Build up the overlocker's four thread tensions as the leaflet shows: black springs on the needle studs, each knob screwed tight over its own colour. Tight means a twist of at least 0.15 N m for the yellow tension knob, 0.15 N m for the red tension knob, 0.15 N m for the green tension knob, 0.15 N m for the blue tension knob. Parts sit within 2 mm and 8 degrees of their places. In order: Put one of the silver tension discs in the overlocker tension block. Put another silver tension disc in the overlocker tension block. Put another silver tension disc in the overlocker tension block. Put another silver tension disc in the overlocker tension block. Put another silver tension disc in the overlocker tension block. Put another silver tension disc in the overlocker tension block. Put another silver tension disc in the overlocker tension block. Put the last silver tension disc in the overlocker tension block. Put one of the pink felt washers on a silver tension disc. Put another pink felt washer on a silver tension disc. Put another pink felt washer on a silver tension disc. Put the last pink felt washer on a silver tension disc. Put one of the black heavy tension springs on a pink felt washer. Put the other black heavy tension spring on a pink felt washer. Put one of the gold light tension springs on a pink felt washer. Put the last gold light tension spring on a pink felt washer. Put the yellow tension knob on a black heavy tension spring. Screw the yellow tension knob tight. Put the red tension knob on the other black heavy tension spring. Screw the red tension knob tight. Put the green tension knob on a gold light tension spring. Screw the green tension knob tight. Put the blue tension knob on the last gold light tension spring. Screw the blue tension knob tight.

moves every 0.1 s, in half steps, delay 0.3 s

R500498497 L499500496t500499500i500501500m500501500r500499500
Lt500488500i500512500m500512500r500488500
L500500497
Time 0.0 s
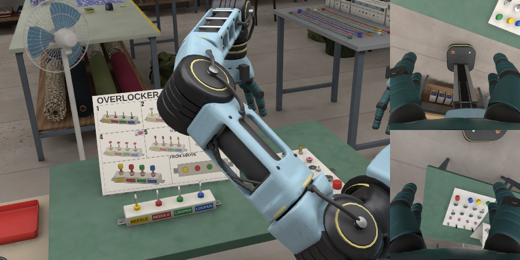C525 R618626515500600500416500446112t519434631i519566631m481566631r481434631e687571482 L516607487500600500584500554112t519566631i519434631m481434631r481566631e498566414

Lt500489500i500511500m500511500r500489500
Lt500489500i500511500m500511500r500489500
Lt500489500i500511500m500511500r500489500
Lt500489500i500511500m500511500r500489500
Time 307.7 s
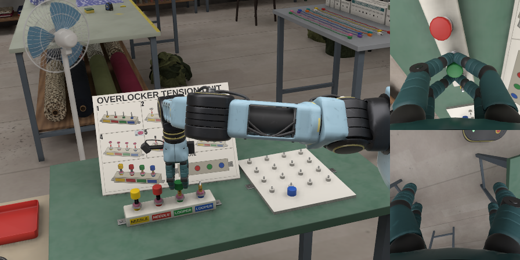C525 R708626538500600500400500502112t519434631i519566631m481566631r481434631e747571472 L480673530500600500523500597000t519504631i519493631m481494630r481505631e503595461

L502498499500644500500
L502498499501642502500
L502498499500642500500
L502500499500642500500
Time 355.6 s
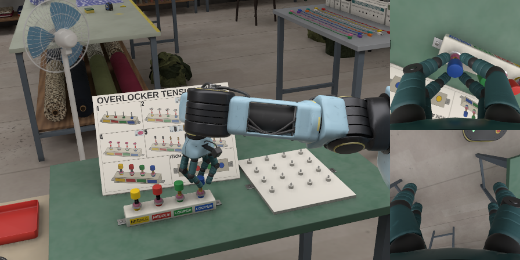C525 R708626537500600500400500502112t519434631i519566631m481566631r481434631e747571472 L495673534500600500436500423012t519514631i519485631m481485631r481514631e503593462

L500498497500480500500t500495500i500506500m500505500r500495500
Lt500496500m500505500
Lt500497499i500506498m500505498r500494498
Lt500494497i500510496m500509496r500490496
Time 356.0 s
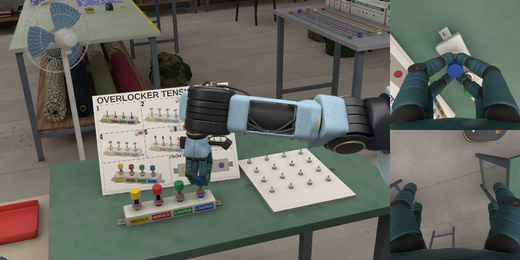C525 R708626538500600500400500502112t519434631i519566631m481566631r481434631e747571472 L495673534500600500478500402000t519508631i519492631m481491631r481507631e503592463

L502500499500508500500i500508497m500507497r500492497
L502500499500542500500t500495498i500508496m500507497
L500500497500584500500t500494498i500509496m500509497r500491496
L500498497500618500500t500493497i500510495m500510496r500490495e499508498
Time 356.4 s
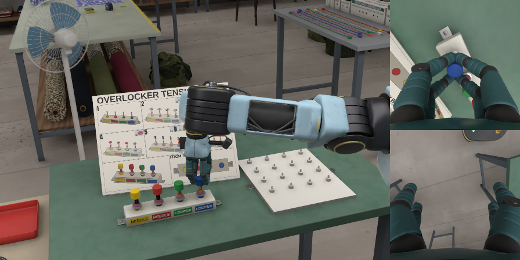C525 R708626538500600500400500502112t519434631i519566631m481566631r481434631e747571472 L495673534500600500478500402000t519506631i519494632m481493631r481506632e503592463

L502498499500634500500i500512494m500511495r500488494
L502498499500640500500t500492497r500487494
L502498499500642500500t500491496i500514493m500513494r500486493
L502498499500644500500i500515492m500513493r500485492
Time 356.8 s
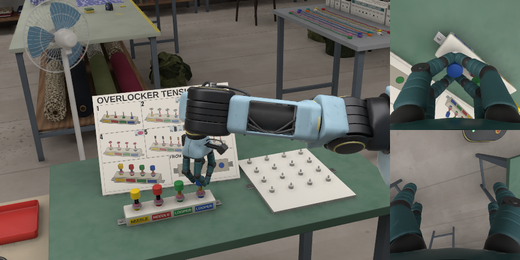C525 R708626538500600500400500502112t519434631i519566631m481566631r481434631e747571472 L495673534500600500426500433000t519505631i519494632m481494631r481506632e503593462

L503498498500644500500
L502498496500644500500
L500498497502644499500e499506496
L500498497502644499500
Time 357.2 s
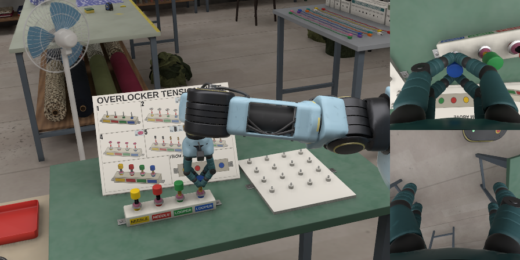C525 R708626538500600500400500502112t519434631i519566631m481566631r481434631e747571472 L495673534500600500401500514000t519505631i519494632m481494631r481505632e503593462

L502498499501642502500
L503498498501642502500
L502498499501644502500
L500498497500644500500
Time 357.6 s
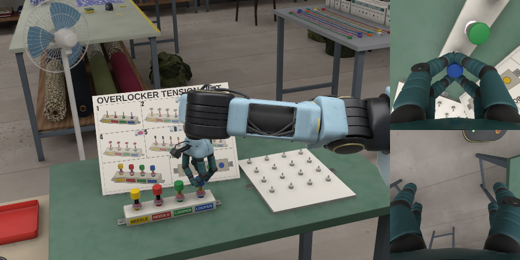C525 R708626538500600500400500502112t519434631i519566631m481566631r481434631e747571472 L495673534501600500447500585000t519505631i519494632m481494631r481505632e503594462

L500498497500644500500
L500498497500642500500e499508498
L500498497502642499500
L502498499502642499500i500515493
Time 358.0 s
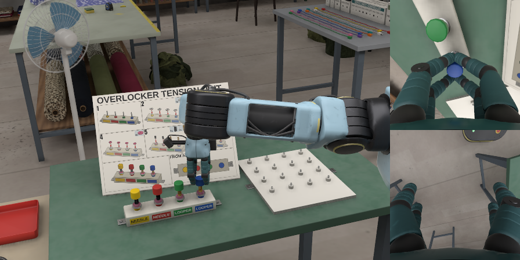C525 R708626538500600500400500502112t519434631i519566631m481566631r481434631e747571472 L495673534500600500542500591000t519505631i519494632m481494631r481505631e503594462

L500500497500644500500
L502500499500644500500
L500498497500644500500
L500498497500644500500
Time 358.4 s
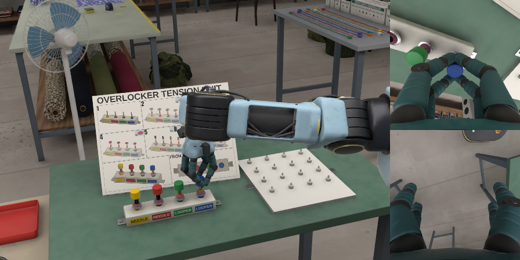C525 R708626537500600500400500502112t519434631i519566631m481566631r481434631e747571472 L495673534500600500597500526000t519505631i519494632m481494631r481505631e503595462

L500498497502642499500
L502500499500642500500
L502500499500638500500e499506498
L502498499500614500500
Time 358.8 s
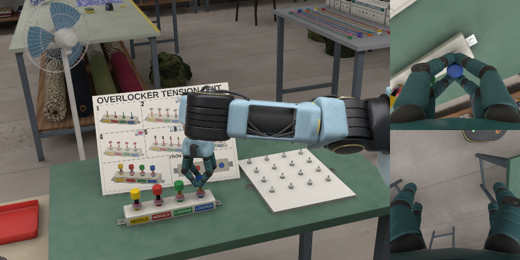C525 R708626538500600500400500502112t519434631i519566631m481566631r481434631e747571472 L495673534500600500581500442000t519505631i519494632m481494631r481505631e503595462

L502498499500584500500
L500498497500546500500
L502498499500520500500
Lt500494497i500511495m500510496r500489495
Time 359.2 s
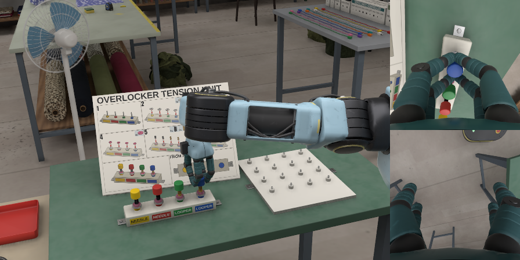C525 R708626537500600500400500502112t519434631i519566631m481566631r481434631e747571472 L495673534500600500533500406000t519505631i519494632m481494631r481505631e503596462

hold
hold
L500498497500458500500t500495497i500509495m500508496r500491495
L500498497500414500500t500500499i500502498m500501498r500498498
L500498497500378500500t500507500i500494499m500494499r500506499
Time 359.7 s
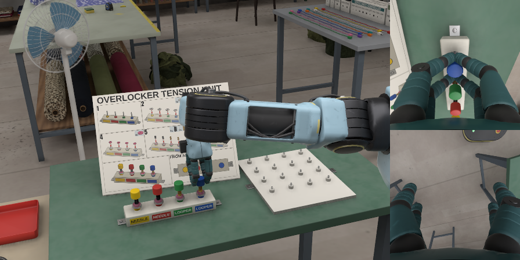C525 R708626537500600500400500502112t519434631i519566631m481566631r481434631e747571472 L495673534500600500525500403000t519505631i519494632m481494631r481506632e503596462

L502500499500364500500t500508500i500491500m500492500r500509500
L502500499500360500500e499506498
L502498499500358500500
L500498497500358500500
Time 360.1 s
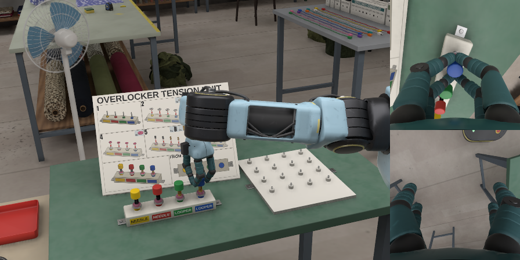C525 R708626538500600500400500502112t519434631i519566631m481566631r481434631e747571472 L495673534500600500577500436004t519511631i519490631m481490631r481509631e503595462

L500498497500356500500
L500498497501356502500
L502498499501358502500
L503500498500358500500
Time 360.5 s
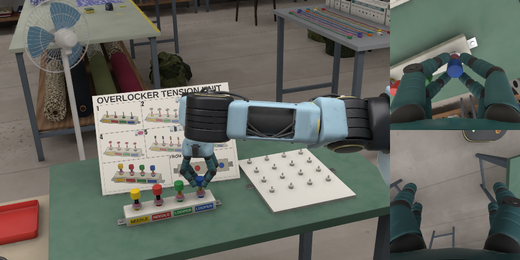C525 R708626538500600500400500502112t519434631i519566631m481566631r481434631e747571472 L495673534501600500600499507013t519514631i519485631m481486631r481514631e503595462

L502498499500358500500
L500498497500358500500
L500498497500358500500e500502500
L502498499500356500500
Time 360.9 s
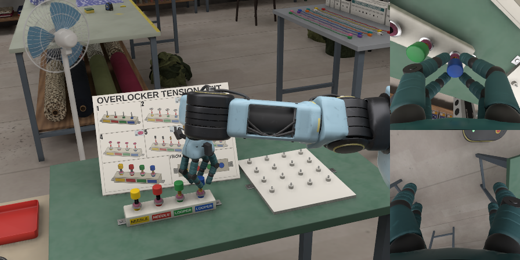C525 R708626538500600500400500502112t519434631i519566631m481566631r481434631e747571472 L495673534500600500549500587013t519514631i519485631m481485631r481515631e503594462

L502498499500356500500
L500500497500358500500
L500500497500358500500
L500498497499358498500
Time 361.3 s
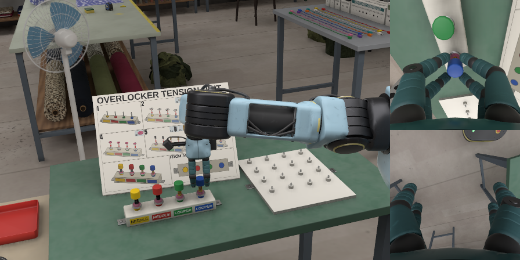C525 R708626537500600500400500502112t519434631i519566631m481566631r481434631e747571472 L495673534500600500465500594013t519514631i519485631m481485631r481515631e503594462

L502498499499356498500e500502503
L502498499499356498500
L502498499500358500500
L500498497500358500500
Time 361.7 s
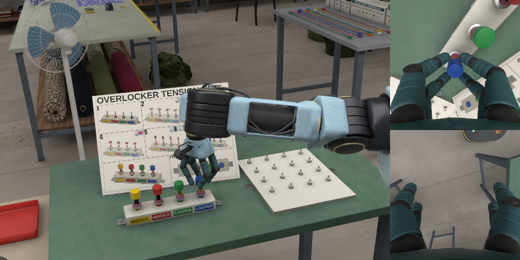C525 R708626538500600500400500502112t519434631i519566631m481566631r481434631e747571472 L495673534500600500406500533013t519514631i519485631m481485631r481515631e503593462

L500498497500358500500e500500500
L502498499500356500500
L502500499500362500500t500495500i500506500m500506500r500494500
L502500499500386500500
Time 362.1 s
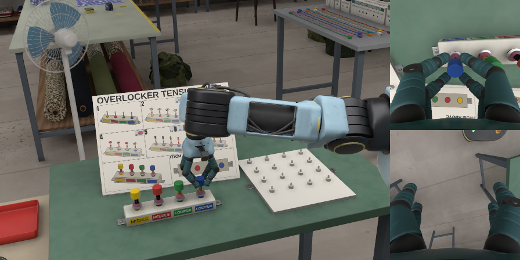C525 R708626538500600500400500502112t519434631i519566631m481566631r481434631e747571472 L495673534500600500414500448013t519514631i519485631m481485631r481515631e503593462

L500500497500418500500
L500498497500454500500t500495500i500506500m500506500r500494500
Lt500495500i500506500m500506500r500494500
Lt500495500
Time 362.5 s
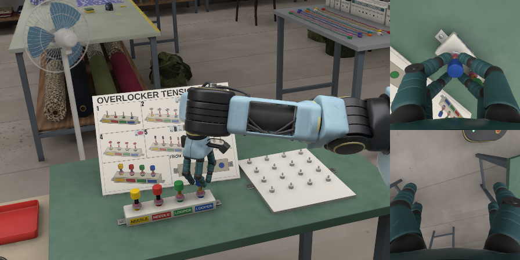C525 R708626538500600500400500502112t519434631i519566631m481566631r481434631e747571472 L495673534500600500470500405003t519510631i519490631m481490631r481510631e503593463

Lt500498499i500505498m500505498r500495498
Lt500495497i500509495m500510495r500491495
L502498499500506500500
L502498499500542500500t500493497i500511495m500511495r500489495
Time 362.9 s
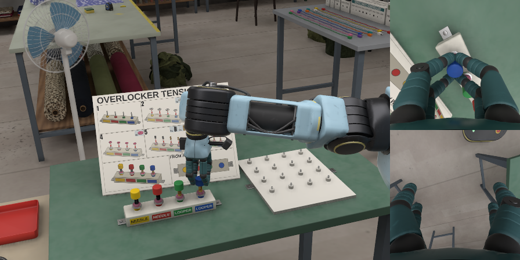C525 R708626538500600500400500502112t519434631i519566631m481566631r481434631e747571472 L495673534500600500478500402000t519507631i519494632m481493632r481506632e503593463

L500498497500584500500
L500498497500618500500m500511495e499506498
L500498497500634500500t500493497i500512494m500512494r500487494
L502500499500640500500t500492496i500514493m500514493r500486493
L502500499500642500500r500485493
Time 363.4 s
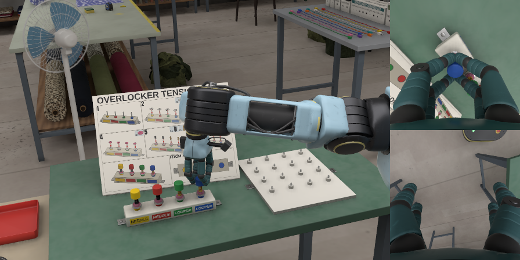C525 R708626538500600500400500502112t519434631i519566631m481566631r481434631e747571472 L495673534500600500441500419000t519506631i519494631m481494631r481506631e503593463

L502498499500644500500
L500498497500644500500
L500498497500644500500e499506498
L500500497500642500500
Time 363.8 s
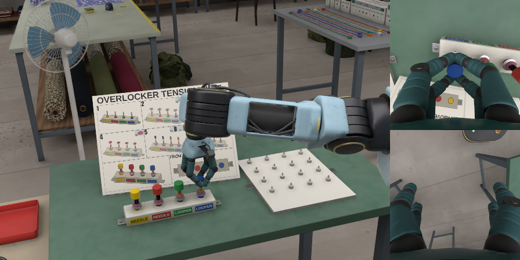C525 R708626537500600500400500502112t519434631i519566631m481566631r481434631e747571472 L495673534500600500402500481000t519505630i519494631m481495631r481506631e503593463

L503500498500642500500
L502500499500642500500
L502498499502644499500
L500498497502644499500
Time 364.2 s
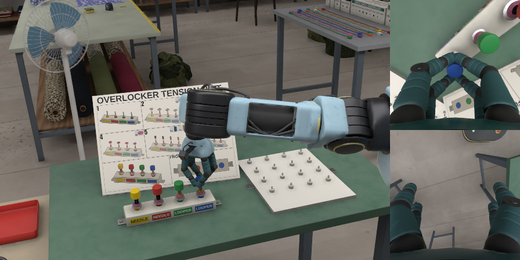C525 R708626538500600500400500502112t519434631i519566631m481566631r481434631e747571472 L495673534500600500430500572000t519505630i519494631m481495631r481506631e503594462

L500498497503644500500e499506496
L500500497501642502500
L502500499501642502500
L502498499500642500500
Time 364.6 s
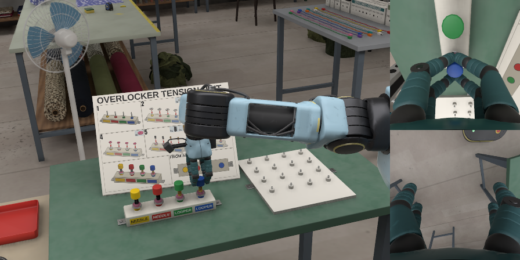C525 R708626538500600500400500502112t519434631i519566631m481566631r481434631e747571472 L495673534501600500511500599000t519505630i519494631m481495631r481506631e503594462

L502498499500644500500
L500500497500644500500
L500500497500644500500
L500498497500642500500
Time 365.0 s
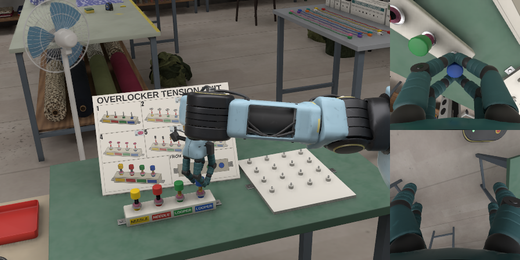C525 R708626537500600500400500502112t519434631i519566631m481566631r481434631e747571472 L495673534500600500583500555000t519505630i519494631m481495631r481506631e503595462

L502498499500642500500
L502500499502642499500e499508498
L502500499500644500500
L502498499500638500500
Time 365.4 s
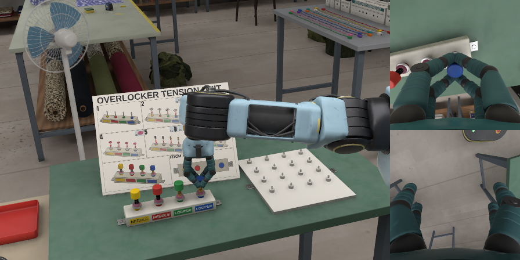C525 R708626538500600500400500502112t519434631i519566631m481566631r481434631e747571472 L495673534500600500596500472000t519505630i519494631m481495631r481506631e503595462

L500498497500614500500
L500498497500582500500
L500498497500546500500
L502498499500522500500
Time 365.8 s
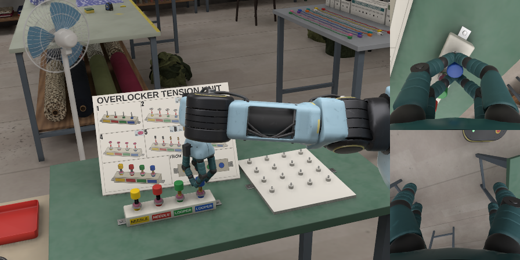C525 R708626537500600500400500502112t519434631i519566631m481566631r481434631e747571472 L495674534500600500551500414000t519505630i519494631m481495631r481506631e503596462

Lt500495498i500510495m500510495r500489495
hold
hold
L502500499500456500500r500490495
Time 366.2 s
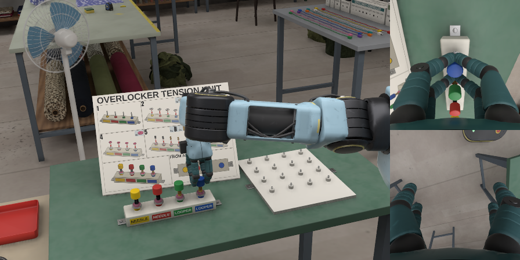C525 R708626538500600500400500502112t519434631i519566631m481566631r481434631e747571472 L495674534500600500524500403000t519505630i519494631m481495631r481506631e503596462

L500500497500412500500t500498499i500506497m500506497r500494497
L500498497500378500500t500504500i500498499m500497499r500502499
L502498496500364500500t500508500i500492500m500491500r500509500
L503498498500360500500t500507500i500492500m500491500r500510500e499506498
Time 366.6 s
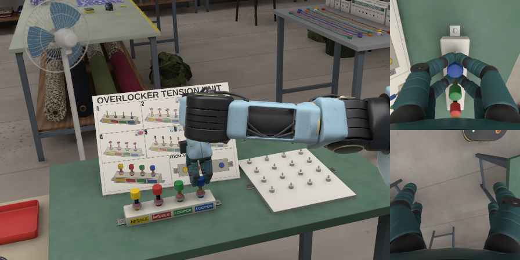C525 R708626538500600500400500502112t519434631i519566631m481566631r481434631e747571472 L495674534500600500545500411000t519506631i519494631m481495631r481505631e503595462

L502498499500358500500i500492501r500508501
L502498499500358500500
L500500497500356500500i500498500
L500498497500356500500
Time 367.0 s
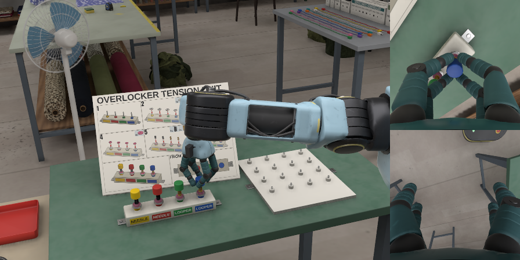C525 R708626538500600500400500502112t519434631i519566631m481566631r481434631e747571472 L495674534500600500597500474010t519514631i519487631m481487631r481513631e503596462

L500498497500356500500
L500498497500356500500
L502500499500358500500
L502498499498358501500
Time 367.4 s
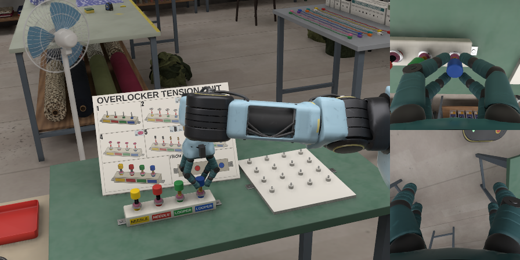C525 R708626538500600500400500502112t519434631i519566631m481566631r481434631e747571472 L495674534501600500581500558013t519514631i519485631m481486631r481515631e503595462

L502498499498358501500e500502500
L502498499498356501500
L502498499500356500500
L500498497500358500500
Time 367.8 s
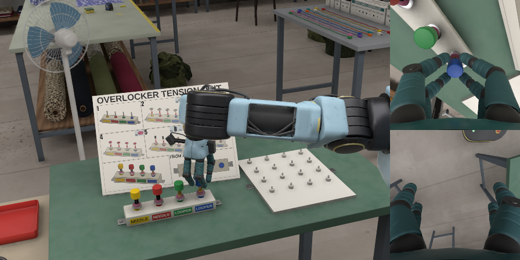C525 R708626538500600500400500502112t519434631i519566631m481566631r481434631e747571472 L495674534500600500508500600013t519514631i519485631m481486631r481515631e503594462

L500498497500358500500
L500500497500358500500
L502500499500356500500e498506501
L502500499500356500500
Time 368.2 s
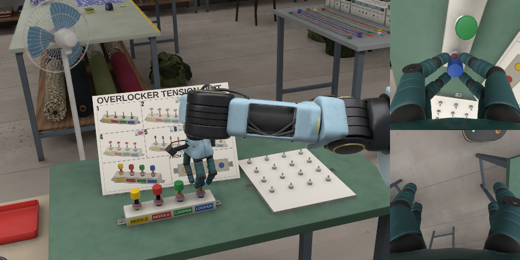C525 R708626538500600500400500502112t519434631i519566631m481566631r481434631e747571472 L495674534500600500436500577013t519514631i519485631m481486631r481515631e503594462

L502498499500356500500
L500498497500358500500
L500498497500358500500
L500498497500358500500
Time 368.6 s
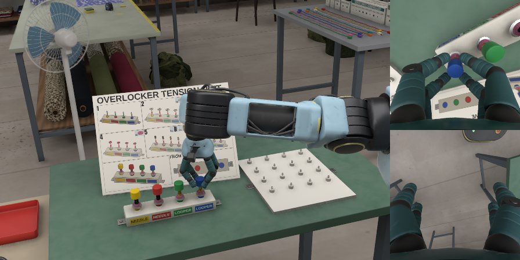C525 R708626538500600500400500502112t519434631i519566631m481566631r481434631e747571472 L495674534500600500400500500013t519514631i519485631m481486631r481515631e503594462

L502498499499362498500t500496500i500505500m500504500r500494499
L500500497499386498500
L502498499500418500500t500496500m500504500r500494500
L500498497500454500500t500496500i500505500m500504500r500496500
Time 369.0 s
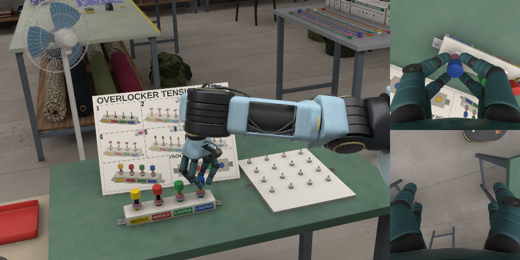C525 R708626538500600500400500502112t519434631i519566631m481566631r481434631e747571472 L495674534500600500436500423013t519514631i519485631m481486631r481515631e503593463

Lt500496500i500505500m500504500r500496500
L500498497500494500500t500496500i500505500m500504500r500495500
Lt500496500i500504500m500504500
L502500499t500499499i500503499m500502499r500498499
